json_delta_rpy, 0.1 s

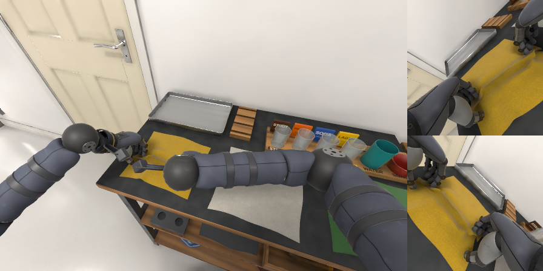R 434 93 16, 2 0 -100, 100 0 2, 46, tips 16 14 125, 21 75 125, 4 74 125, -13 75 122, -28 76 110. L 485 282 16, 2 -1 -100, -94 35 -2, 30, tips 15 -24 125, 21 -69 126, 4 -69 125, -12 -70 122, -27 -71 109. Base. Head 7 46. Camera 130 9 521, 69 8 -72, 12 -99 0

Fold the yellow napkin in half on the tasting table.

{"right": {"position": {"x": -0.5, "y": -0.8, "z": 4.3}, "rotation": {"roll": -0.5, "pitch": -0.5, "yaw": 0.0}, "grip": 0.52, "thumb": {"thumb_x": -0.3, "thumb_y": 1.3, "thumb_z": -0.1}}, "left": {"position": {"x": -0.4, "y": -0.8, "z": 4.5}, "rotation": {"roll": -0.4, "pitch": -0.4, "yaw": 0.0}, "grip": 0.40}}
